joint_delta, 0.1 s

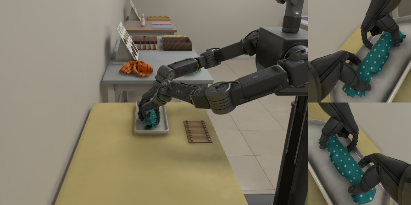R joints 53 42 -64 84 54 -50 21, 606 -186 23, -3 6 -100, 94 35 0, 65, tips 13 1 104, 20 79 105, 6 78 105, -9 34 55, -18 33 50. L joints 67 5 -85 64 42 -53 52, 606 -85 23, -2 -6 -100, -94 34 0, 65, tips 12 0 105, 20 -78 106, 6 -78 106, -8 -34 55, -18 -32 50. Torso joints 690. Base. Camera 625 1224 663, -3 -92 -39, -100 3 1

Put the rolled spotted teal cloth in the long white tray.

R496507501511498499505501t500500500i500500500m500500500r500500499l500500500 L498508499518495493509501t500500500i500500500m500500500r500500499l500500500 B500500500
